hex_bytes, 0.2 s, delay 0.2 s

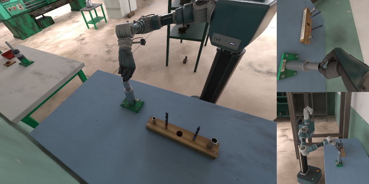R -123 425 473, -43 88 -22, 42 -2 -91, 0, tips 13 40 123, 16 54 124, 6 44 74, -10 40 66, -21 39 59. Base. Camera 1431, -10 75 66, 99 13 0

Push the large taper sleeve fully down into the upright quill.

84D806899800800800DFA8097E58017F9828804800800800800800800800800800800800800
